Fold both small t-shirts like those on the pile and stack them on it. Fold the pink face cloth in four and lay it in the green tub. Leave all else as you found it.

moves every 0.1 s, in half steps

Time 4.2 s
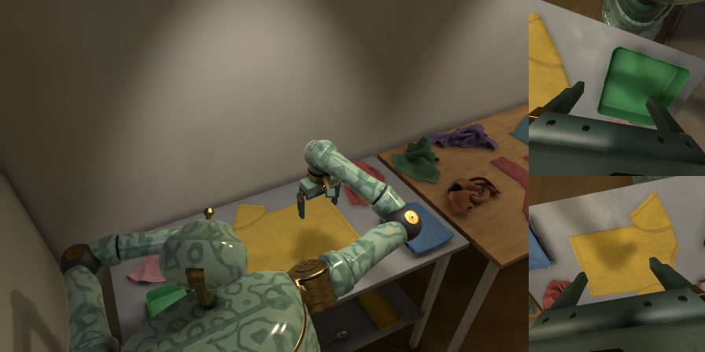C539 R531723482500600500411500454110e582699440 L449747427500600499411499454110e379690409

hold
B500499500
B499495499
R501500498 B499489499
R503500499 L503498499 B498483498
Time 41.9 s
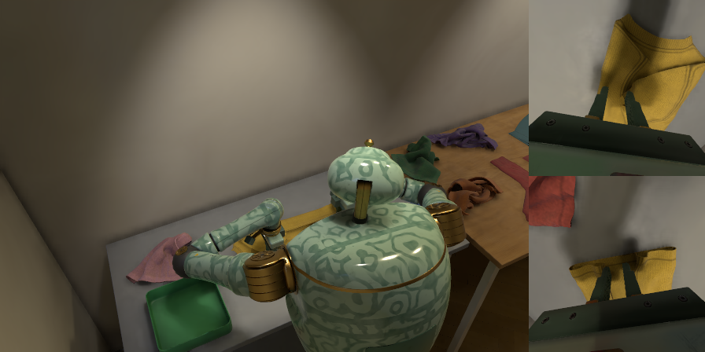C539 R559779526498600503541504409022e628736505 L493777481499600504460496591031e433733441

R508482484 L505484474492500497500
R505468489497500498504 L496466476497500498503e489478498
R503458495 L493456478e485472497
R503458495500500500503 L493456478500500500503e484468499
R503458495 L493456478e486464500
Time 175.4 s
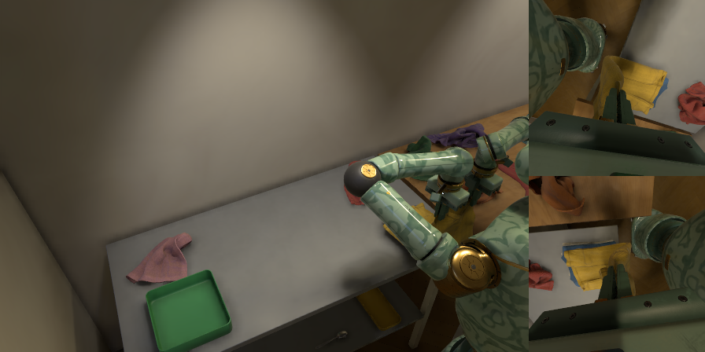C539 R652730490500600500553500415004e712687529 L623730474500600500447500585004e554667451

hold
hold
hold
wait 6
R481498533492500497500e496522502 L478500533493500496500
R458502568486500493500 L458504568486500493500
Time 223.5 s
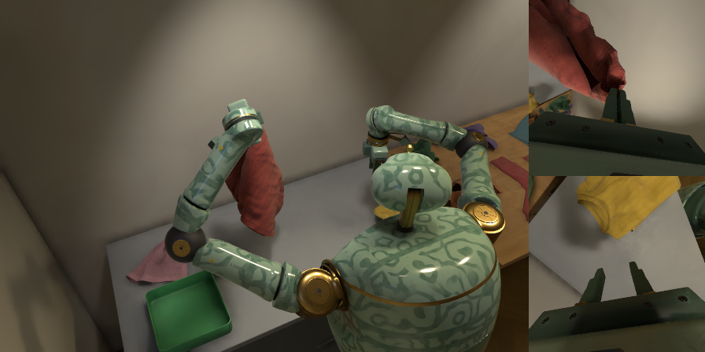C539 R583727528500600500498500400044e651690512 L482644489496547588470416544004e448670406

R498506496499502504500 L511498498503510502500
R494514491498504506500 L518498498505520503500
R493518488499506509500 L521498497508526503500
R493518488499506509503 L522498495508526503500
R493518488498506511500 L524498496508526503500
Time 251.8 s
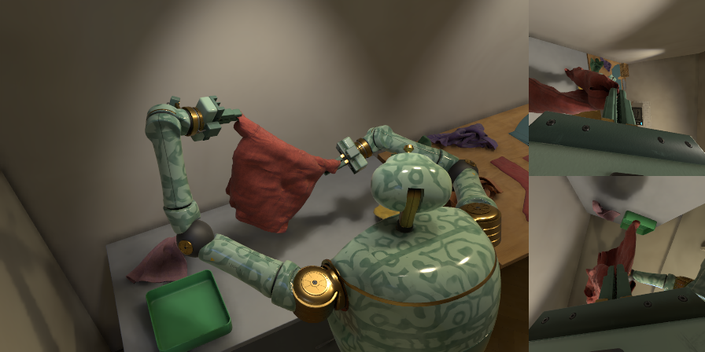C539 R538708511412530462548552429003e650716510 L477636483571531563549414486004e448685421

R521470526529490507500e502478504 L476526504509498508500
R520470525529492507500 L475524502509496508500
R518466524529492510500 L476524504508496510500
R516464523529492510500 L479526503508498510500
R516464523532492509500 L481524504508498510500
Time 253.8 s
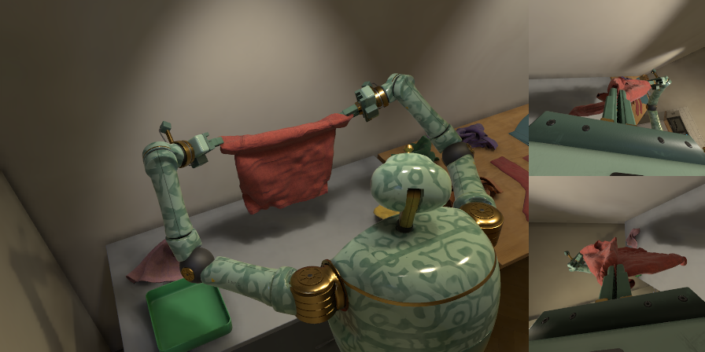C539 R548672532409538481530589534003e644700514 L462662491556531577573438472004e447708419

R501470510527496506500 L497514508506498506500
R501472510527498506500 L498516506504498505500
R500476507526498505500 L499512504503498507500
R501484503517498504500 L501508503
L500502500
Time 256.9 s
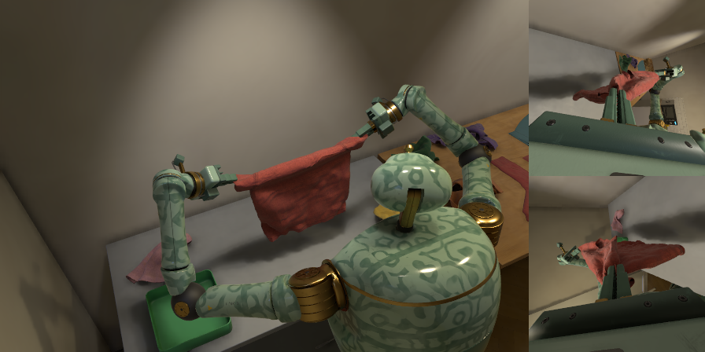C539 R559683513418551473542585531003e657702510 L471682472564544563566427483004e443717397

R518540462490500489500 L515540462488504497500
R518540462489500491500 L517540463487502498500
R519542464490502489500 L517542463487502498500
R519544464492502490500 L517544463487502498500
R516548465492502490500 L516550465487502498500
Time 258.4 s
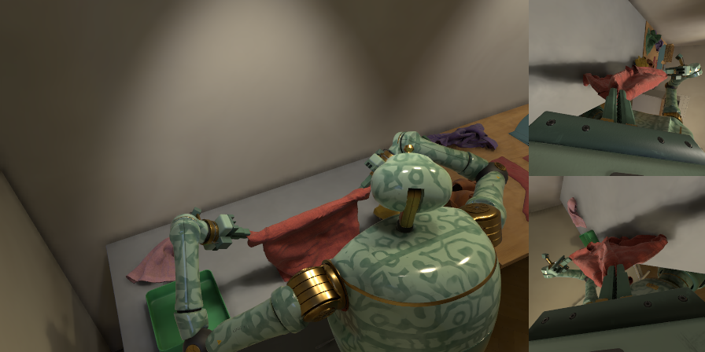C539 R565726499431564467566575509003e669715503 L477724459568558545563423506004e450736377

R487548530494506491500 L485548531489498502500
R491530521 L491530521
R497510508499500497500
hold
hold
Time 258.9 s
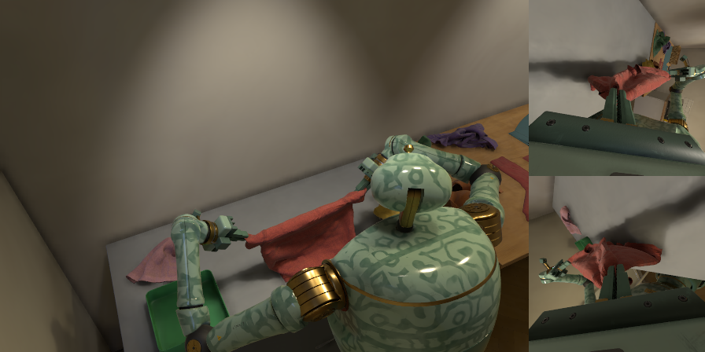C539 R563732504433567466569572505003e666717504 L475731463567561543564424510004e451737380

hold
L500498500
hold
hold
hold
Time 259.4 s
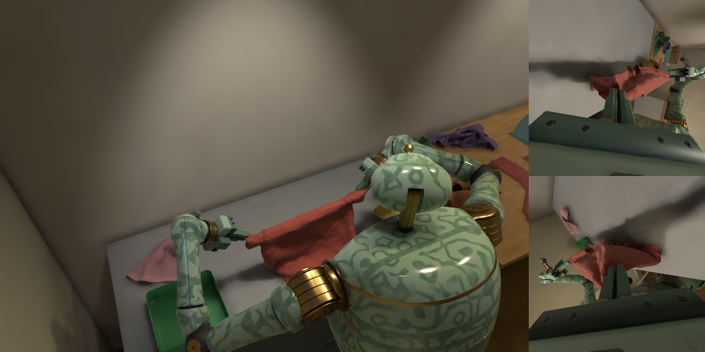C539 R563732504433567466569572505003e666717504 L475731463567561543564424510004e451737380

hold
hold
hold
R501500498
hold
hold
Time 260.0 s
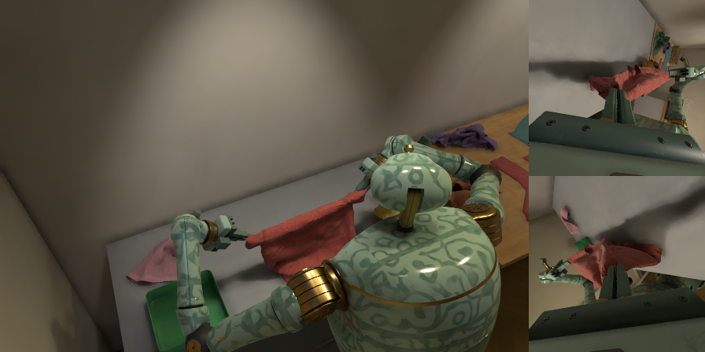C539 R563733504433567466569572505003e666717504 L475731463567561543564424510004e451737380

hold
hold
R493516517498502496500 L492518516496498499500
R485534533496506492500 L484536532491498499500e504512534
R480544542495506489500 L480544542490498501500
R481542543497506491500 L480540542491496503500
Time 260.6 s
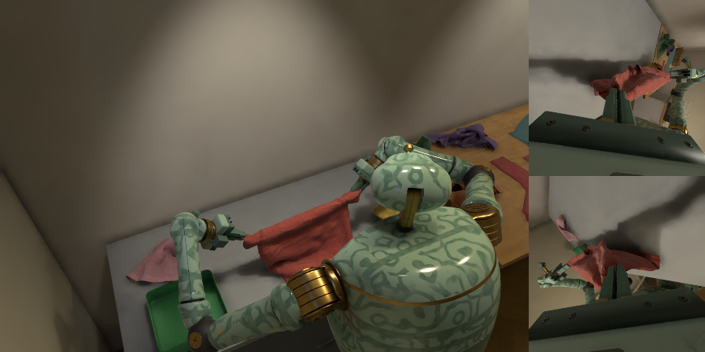C539 R560739510436569466573568501003e662719505 L472738470566563540563424515004e451739386

R483538541497506491500 L480538542491496503500
R483538541497508491500 L480536542491496503500
R480538542497508491500 L481538540491496503500
R482540538496508492500 L482540538491496503500
R485540533497506493500 L485540533492494502500
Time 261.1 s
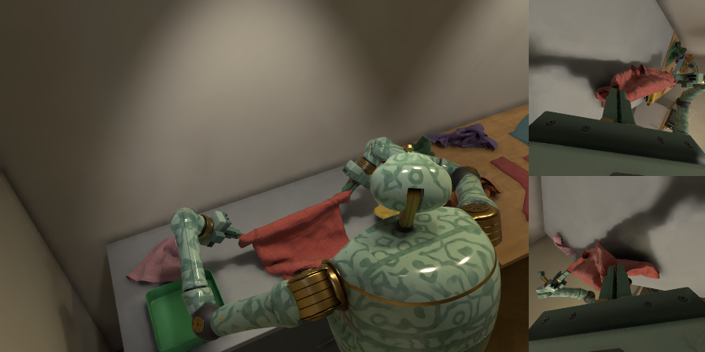C539 R555750521440572467578562494003e653722508 L467748480564568536565427523004e452740397

R487542530498508492500 L486542529492494502500
R489544524497508491500 L487544523492496502500
R492546516497508491500 L492546516491496503500
R497548508498508492500 L496548507492494504500
R501546498498508492500 L499548497492494504500
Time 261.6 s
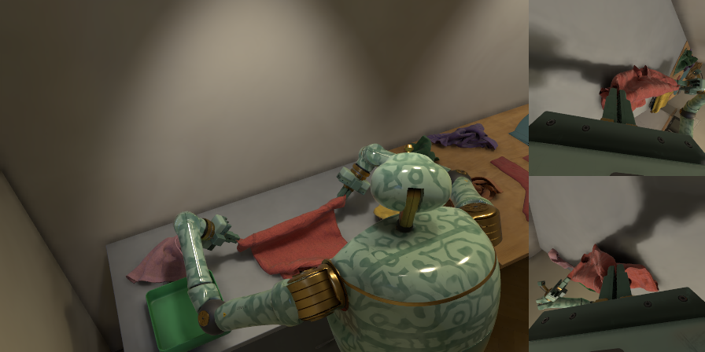C539 R553762526443576469582556487003e647726508 L464761485561572533565431531004e455743402

R504546491498508492500 L504546491492496504500e515522495
R506544487498510492500 L506542487491496503500
R510538485497510493500 L507538483492496502500
R510534481497508493500 L508534481493494503500
R511530476498508492500e512502496 L510530478492494504500
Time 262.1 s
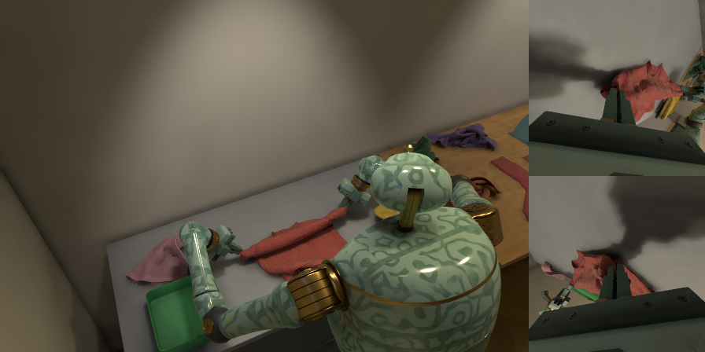C539 R555773522446579471584549479003e649730506 L466771481558576531565435539004e458748399

R512526474498508492500 L512526474492494504500
R515520474498510492500 L513522473493494503500
R514516475497510493500 L512516474493496503500
R508510484 L508508484
hold
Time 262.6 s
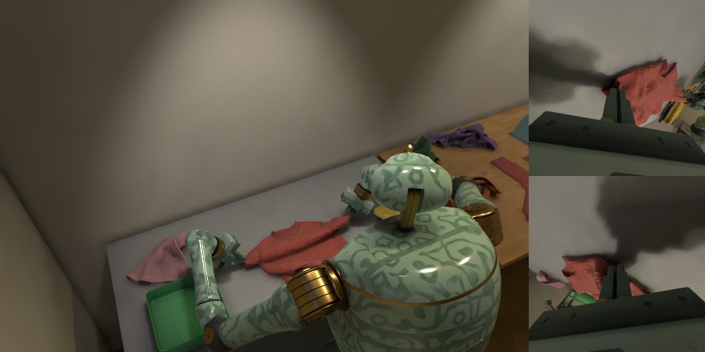C539 R557778517449582474585545472003e653730505 L469776476554579529565439544004e459750393

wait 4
R500498500
hold
R500498500
hold
hold
R500504500 L501506498
R500508500500500500509 L501514498500498500510
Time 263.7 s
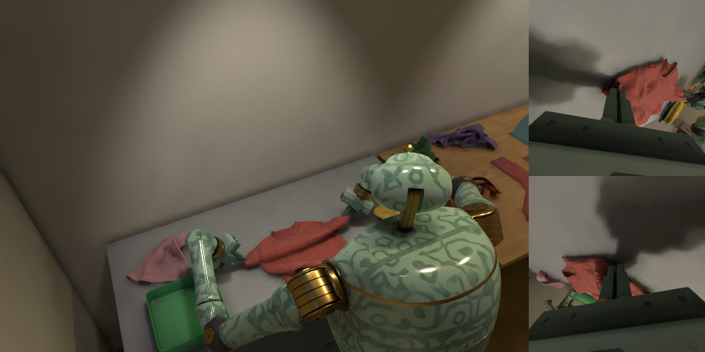C539 R557778517449582473585545473008e652730505 L469776476555579529565439544004e459750393

L500510500500498500509
R501498498501500498512 L500502500500500500511
L500496500
R503494499 L499492497
R506486502 L493484496
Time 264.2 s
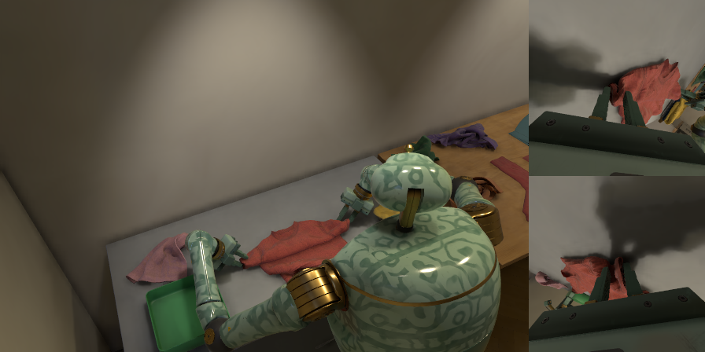C539 R557778517449582474586544473024e652730505 L469777476555579529565439544024e459750393

R511476505 L488474492
R514472507 L485470490
R516472508498502499500 L485470490500498500500
R510478507498510496500 L489476495494486501500
R504482505498518492503 L491482499489476502503e493490493
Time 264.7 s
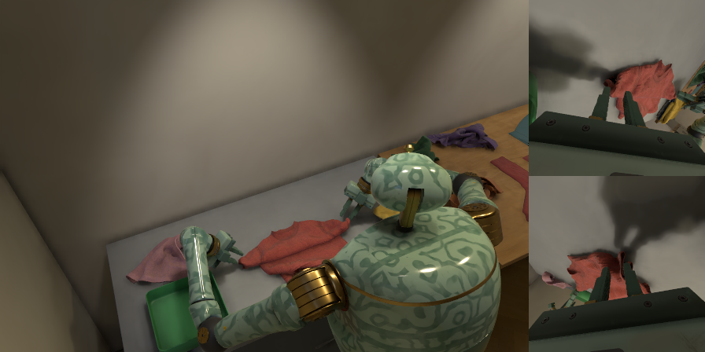C539 R560771519450583475585542468025e655727505 L465770474552580530563440550024e456746391

R502484504498522489500 L494484501486470503500
R499484504497524486500 L496484502487468501500
R498482503497524486500 L498482506487468501500
R495482504499524487503 L500482507486468503503
R492480504498524489500 L502482508486468503500
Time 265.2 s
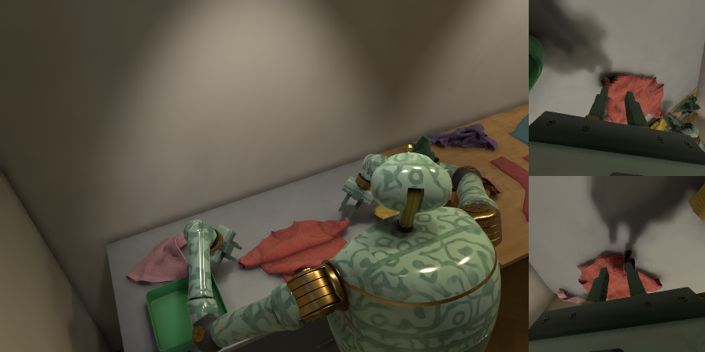C539 R560767520455588484580532449030e654722507 L464766475541585533546449573030e453742389

R489482502498524489500 L506484509486468503500
R484482502499524487500 L507484512489468502500
R483484501499524487503 L508486513489468502503
R482484502498524489500 L510486514487470501500
R480486501498524489500 L513488516486470503500
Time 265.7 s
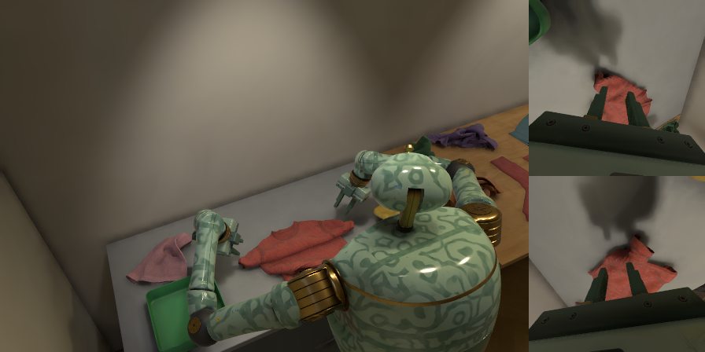C539 R555763521462592491570523432033e648717511 L466762479530590533524460588033e451738392

R478488500498524489500 L513490516486468503500
R477490499499524487503 L513492516486468503503
R475492498499524487500 L515492517487468501500e500494533
R475494498498524489500 L515494517487468501500
R477494499498522489500 L518496517487468501500
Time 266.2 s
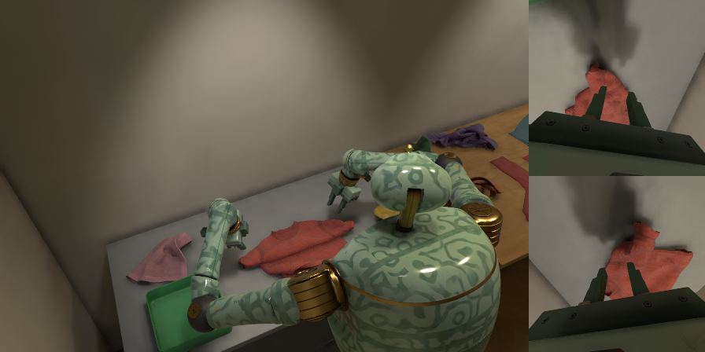C539 R549761521470595497555515418036e638712513 L470761483519594528498472596036e450735400

R477494499498522489503 L516496515486468503503
R475496498499524487500 L517498514486470503500
R475498498499524487500 L516498515486470503500
R475498498498524489500 L516498515487468501500
R478500497498524489503 L516500513489468502500
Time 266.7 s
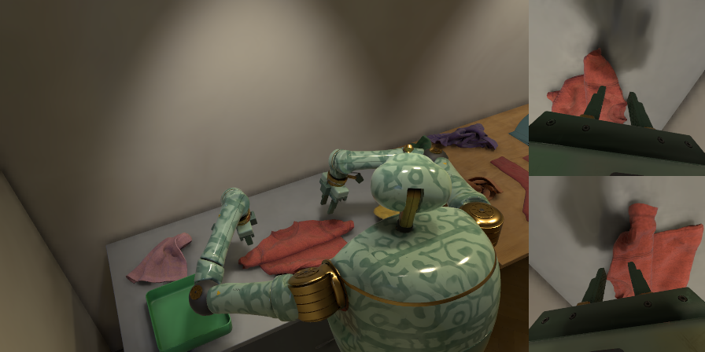C539 R542761521480598500537507408042e626707515 L474761488510597520471484594039e450731410

R481500497499524487500 L517502511488468504500
R481500497499524487500 L516502513486468503504
R481502497498524489500 L514502512487468501500
R482504498498524489503 L513504509487468501500
R483506496498524489500 L513506506487468501500
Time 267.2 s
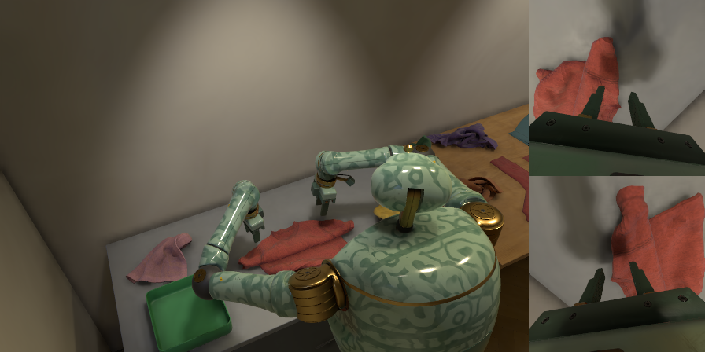C539 R537761520492600501517503401045e615703514 L478762490503599510445493583043e451726418

R486506496498524489500 L510506507486468503503
R492508497498524489500 L508508505486470503500
R494508498498522489500 L508508503487472501500
R498506499500514493500 L504504501493482500500
hold
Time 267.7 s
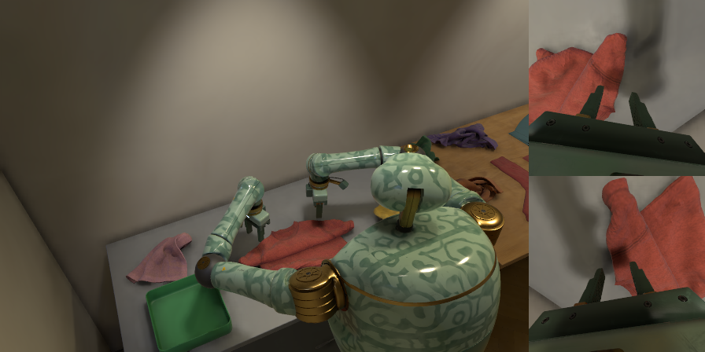C539 R535764520500600500499500400045e607701512 L479764492500600500428500570046e453723425

R501500498
hold
hold
hold
R497518493500504500495 L511520502500500500494e509520504
R493538488500510500489 L517540507500500500488e517532507
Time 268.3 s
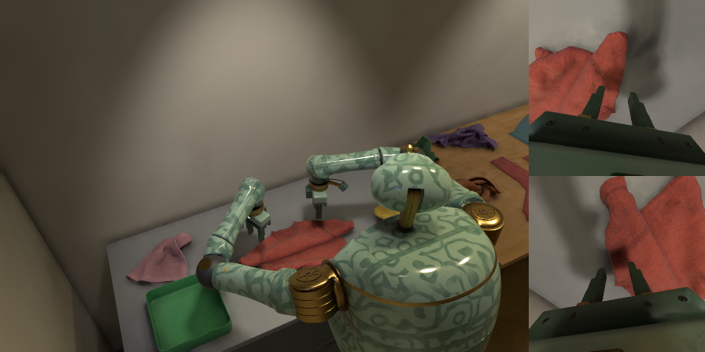C539 R535766519500600500498500400034e607702512 L481767492500600500428500570034e454724425

R492550487500512500500 L522550510e521536509
R492546487500510500500 L521546509e519532508
R495546489500506500500 L516546505
R498542496 L504544501
R500542500 L501544498
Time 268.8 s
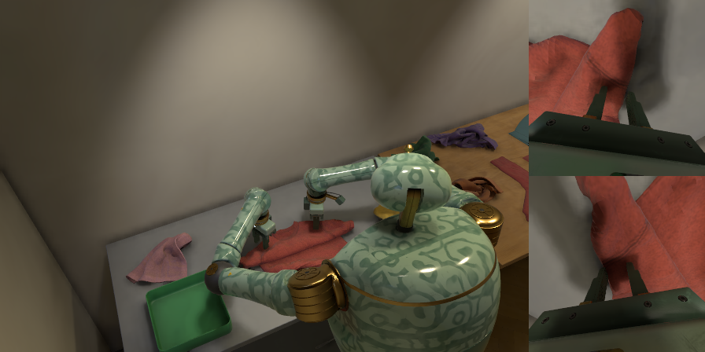C539 R533778517500600500491500400034e604709510 L484779493500600500428500570034e458732426

R501540498 L501540498
R501528498 L500526500
R501514498 L501514498
R501510496
R501510496500500500495 L502508497499500502495
